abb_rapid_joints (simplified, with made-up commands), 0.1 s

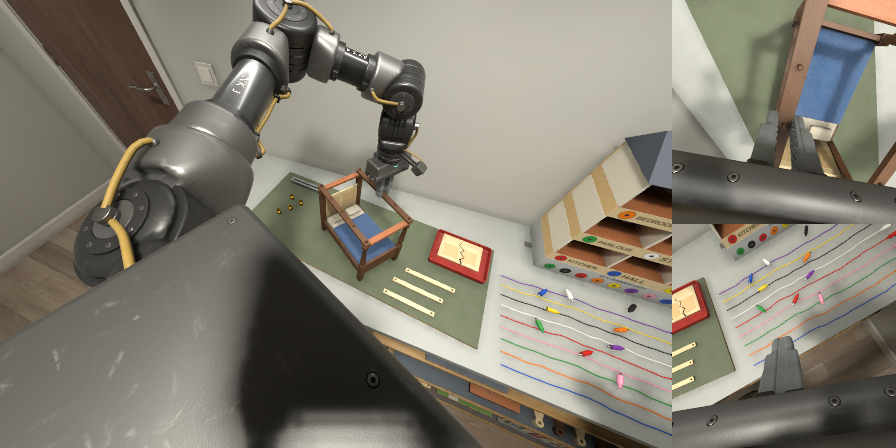R joints 117 55 -126 138 -58 -33 -21, 488 -321 1095, 57 6 -82, 9 -100 -1, 0. L joints 105 38 -119 97 -68 9 -135, 542 316 1032, 0 0 -100, -98 22 0, 15. Torso joints 845. Base. Head 46 53. Camera 102 53 1533, 42 43 -80, 72 -69 0
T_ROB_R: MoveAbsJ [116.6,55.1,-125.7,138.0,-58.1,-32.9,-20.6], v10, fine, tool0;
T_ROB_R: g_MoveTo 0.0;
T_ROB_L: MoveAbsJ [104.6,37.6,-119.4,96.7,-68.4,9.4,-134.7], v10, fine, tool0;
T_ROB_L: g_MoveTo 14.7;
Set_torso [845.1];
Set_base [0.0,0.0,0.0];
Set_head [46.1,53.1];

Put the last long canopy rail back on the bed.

T_ROB_R: g_MoveTo 0.2;
T_ROB_L: MoveAbsJ [104.6,37.6,-119.4,96.6,-68.4,9.4,-134.7], v10, fine, tool0;
T_ROB_L: g_MoveTo 31.7;
